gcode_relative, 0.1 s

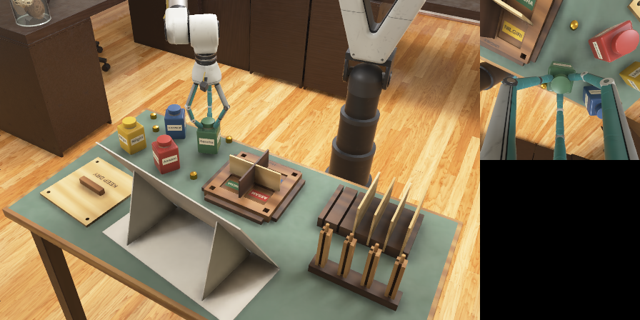R 264 -404 907, 0 0 -100, -13 -99 0, 36, tips 0 -23 198, 22 12 199, -21 12 199. Base. Camera 1285 149 1691, -71 -32 -62, -41 91 0

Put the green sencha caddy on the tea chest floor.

G91 G1 X9.9 Y11.6 Z21.7 A0.0 B-0.1 C-1.5 S21.0
